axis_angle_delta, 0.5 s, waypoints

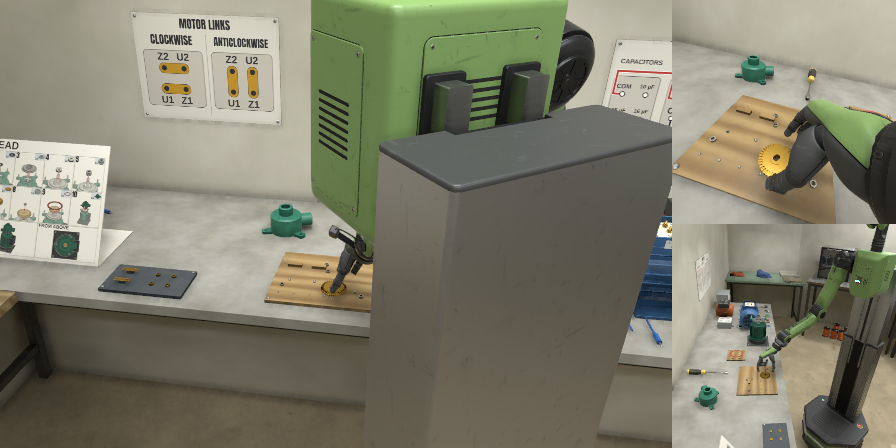R 592 -229 39, 26 33 -91, 78 -63 0, 47, tips 15 5 124, 15 89 125, 6 44 75, -10 40 66. Base. Camera -403 340 767, 77 -44 -46, -48 -88 2

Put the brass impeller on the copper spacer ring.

position: 0.4 0.3 -2.5; rotation: 0.19 -0.13 0.97 0.5; gripper: 4.7; thumb: -0.1 -0.1 0.0; index: 0.0 0.0 0.0; middle: -0.1 0.0 0.0; ring: 0.0 0.0 -0.1
base: 0.0 0.0 0.0
